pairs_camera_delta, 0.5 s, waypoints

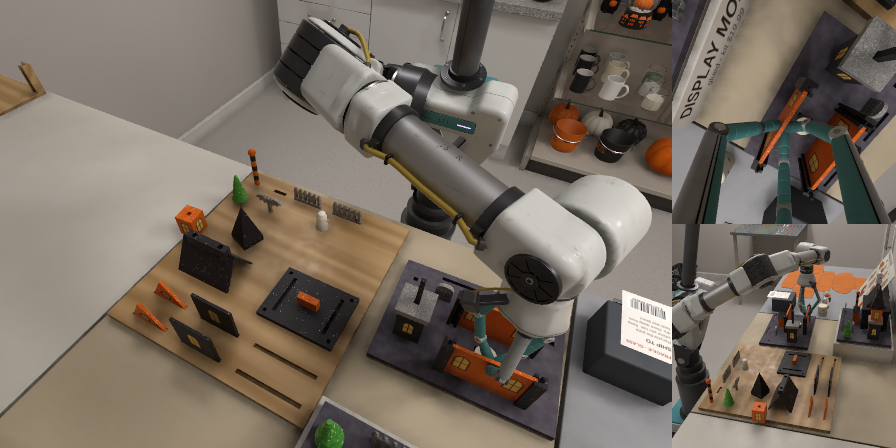R 229 202 580, -3 69 72, 42 -64 64, 1, tips 0 -11 198, 2 3 198, -6 3 198. Base. Camera 651, 1 -68 -74

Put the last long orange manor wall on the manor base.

position x=+0 y=+0 z=+0 rotation rx=+0.1 ry=+0.0 rz=+0.0 grip=+9 thumb thumb_x=+0 thumb_y=-3 thumb_z=+0 index index_x=+4 index_y=+2 index_z=+0 middle middle_x=-5 middle_y=+3 middle_z=+1 | base forward=+0 left=+0 turn_left=+0.0
